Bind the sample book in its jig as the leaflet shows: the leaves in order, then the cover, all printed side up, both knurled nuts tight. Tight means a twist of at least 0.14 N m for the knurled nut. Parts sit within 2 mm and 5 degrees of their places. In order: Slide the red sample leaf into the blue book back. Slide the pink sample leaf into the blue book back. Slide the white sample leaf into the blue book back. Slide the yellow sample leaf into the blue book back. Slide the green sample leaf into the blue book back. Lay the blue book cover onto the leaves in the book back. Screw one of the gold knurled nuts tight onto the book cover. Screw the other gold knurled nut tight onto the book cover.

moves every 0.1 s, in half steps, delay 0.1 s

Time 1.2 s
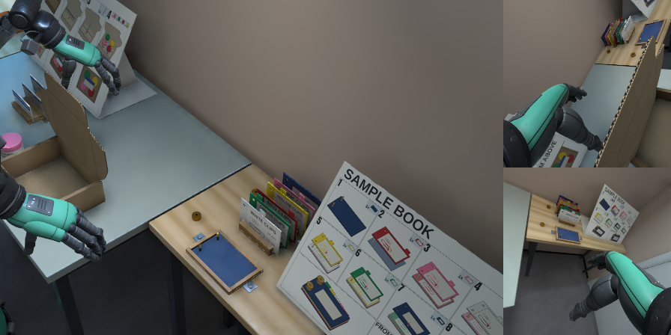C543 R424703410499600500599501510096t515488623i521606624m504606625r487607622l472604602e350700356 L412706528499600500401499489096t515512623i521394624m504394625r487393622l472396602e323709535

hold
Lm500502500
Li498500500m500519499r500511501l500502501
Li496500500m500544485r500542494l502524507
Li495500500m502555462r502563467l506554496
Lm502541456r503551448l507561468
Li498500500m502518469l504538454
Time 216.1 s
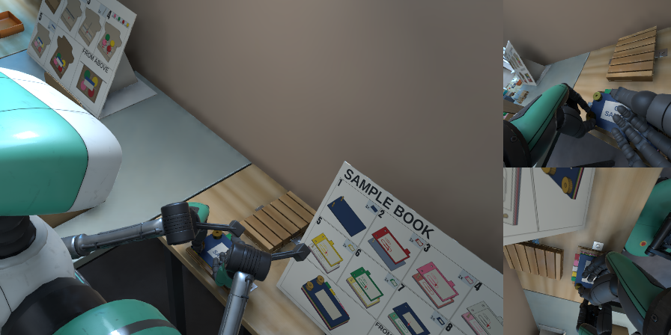C543 R497738440478528593507596473017t515531625i521563625m504563625r488563621l472565610e479725326 L478744449501600507487507401005t516468624i516440625m507456571r490460563l479461557e392723424

L498500500500532500500m500500497r500500497
L498498500500534500500m500500497r500500497l500500498
L498498500500534500500m500500497r500499497l500500498
L500500500500534500500
Rm500502500 L500500500500534500500t496475490m500500497r500499498l500499498
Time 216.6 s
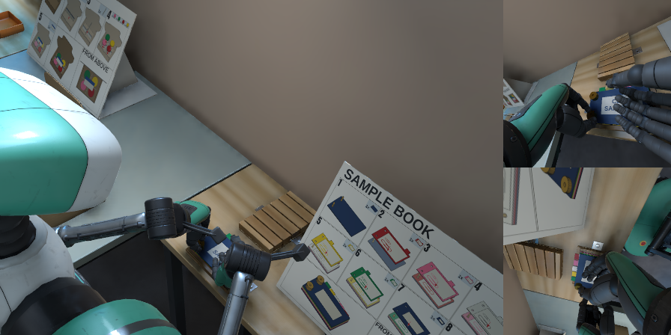C543 R497738440478528593506596473017t515531625i521563625m504563626r488563621l472565610e479725326 L478744449503600507460507409005t520467624i516439625m507456567r490460559l479461554e383720428

L500498500500532500500e469482527
L500498500500520500500
Rm499502501 Lt492476490i505528487m500499498r499499499l500499499
hold
hold
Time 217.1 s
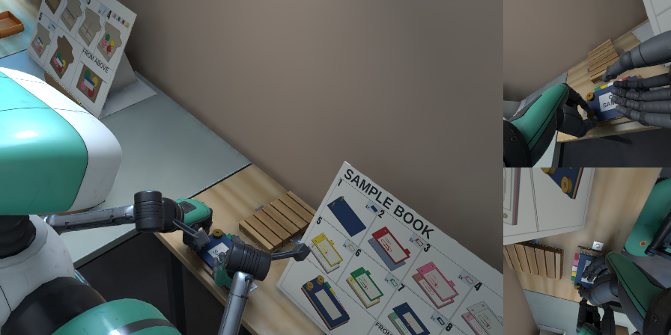C543 R497738440478528593507596473017t515531625i521563625m504563626r488563621l472565610e479725326 L478744449504600506445507417004t522466624i516439625m507455563r490459557l478459552e379718432

Rm500502500 L500500500500512500500t492476490r500498499l500499499
L500500500500524500500
L500500502500532500500
L500498500500530500500
L500498500500522500500t490476490i505529486
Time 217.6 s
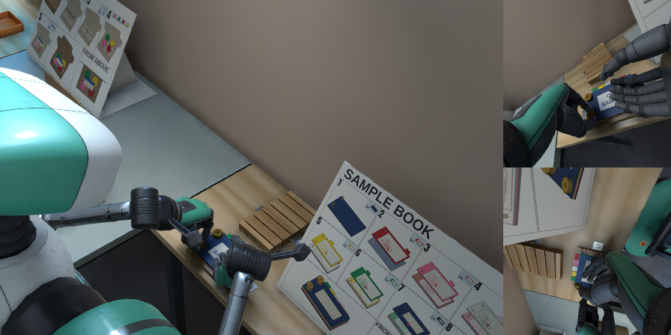C543 R497738440478528593507596473017t515531625i521563625m504563625r488563621l472565610e479725326 L478744449505600505432507427005t521467624i515439625m507455563r490457556l478458551e375715436

R500500500500500500500 L500500500500500500500
hold
hold
hold
hold
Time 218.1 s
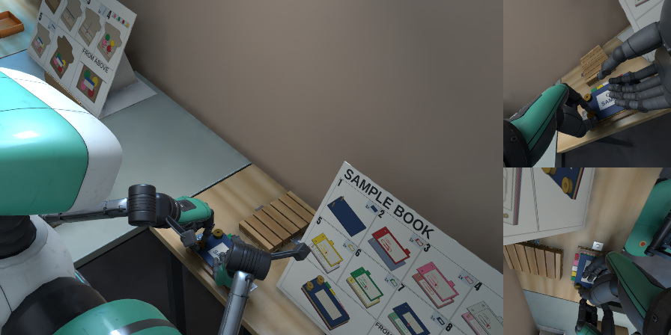C543 R497738440478528593507596472017t515531625i521563625m504563625r488563621l472565610e480725326 L478744449505600506431507428005t520467624i516439626m507455563r490457556l478458551e375715435

L500500500500500500500t492477490i504528487
L500500500500490500500t494489496i502514495
L500500500498480498500t500501500i500499500
L500500500498472498500
Rm501501500 L500496500498472498500t500501500i500498500
L500480500500482500500t500502500i500498500
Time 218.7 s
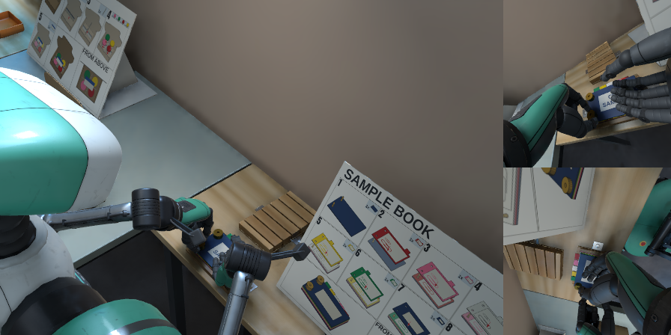C543 R497738440478528593507596472017t515531625i521563625m504563625r488563621l472565610e480725326 L478744449505600505445507417009t521469624i516437626m507455563r490457556l478458551e379718431

R500498500 L498462506t500503500i500497500
R500480496m500501500 L493450522498498502500t498509500i500492500m500501505r500501502l500501501
R500462486 L485446542496498504500t496513501i499488500m500501506r500502506l501502505
R495456458m499499500 L480444559494496506500m500500506r500502504l500502504
R490464426 L476444565494496506500t497506500m499500506r500502507l501502505e507478538
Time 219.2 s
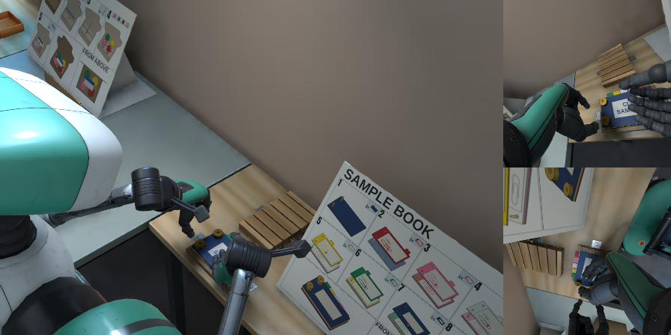C543 R497732437478528593507596473017t515531625i521563625m504564625r488563621l472565610e480725325 L475733457503600503449504414026t517481625i516425626m507456568r490459560l478460555e382717435

R487470406 L480452557494496504500m499501505l501501504
R487474402t500497500i500503500m500502500r500503500l500503500 L483464541496498504500m500501504r500501505l501501504
R488478416t500493500i500506500m500506500r500507500l500507500e490498426 L491482522498498502500t499500500r500500502l500500502
R490484438i500506500 Ll500500501
R495492466
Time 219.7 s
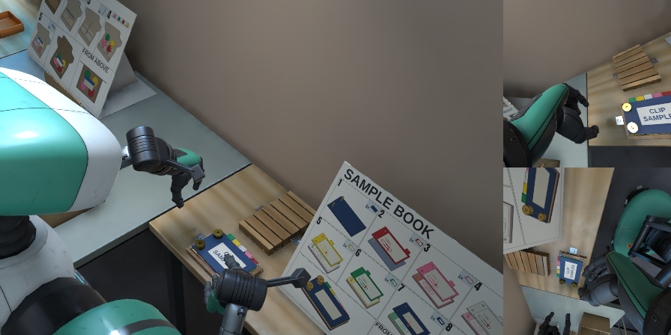C543 R494726415478528593507596473027t515526625i521568625m504568625r488569621l472571610e476725307 L472725466500600500451500413028t515483624i515423626m506456574r490460566l479461559e383714440

hold
R498498500
hold
hold
hold
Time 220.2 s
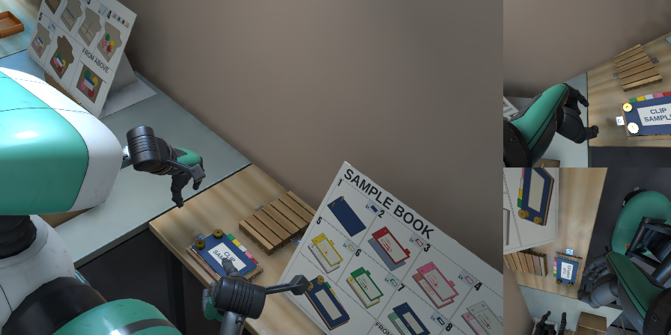C543 R493726414478528593507596473030t515524625i521569625m504569625r488570621l472572610e476725305 L472725466500600500451500413028t515483624i515423626m506456574r490460566l479461559e383714440

hold
hold
hold
hold
hold
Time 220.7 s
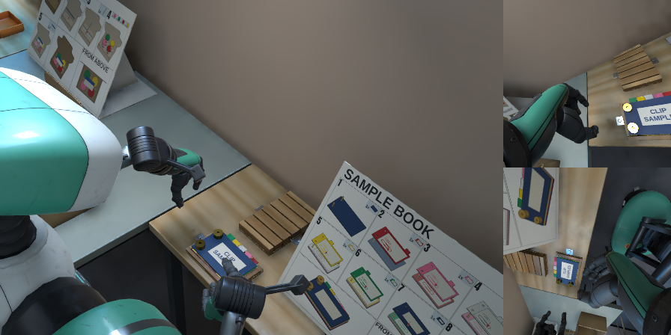C543 R493726414478528593507596473030t515524625i521569625m504569625r488570621l472572610e476725305 L472725466500600500451500413028t515483624i515423626m506456574r490460566l479461559e383714440

hold
hold
hold
hold
hold
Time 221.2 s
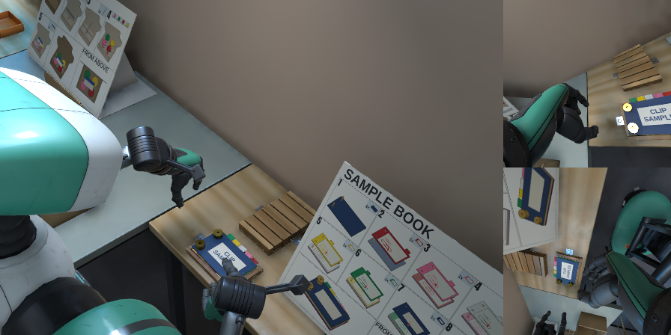C543 R493726414478528593507596473030t515524625i521569625m504569625r488570621l472572610e476725305 L472725466500600500451500413028t515483624i515423626m506456574r490460566l479461559e383714440

done
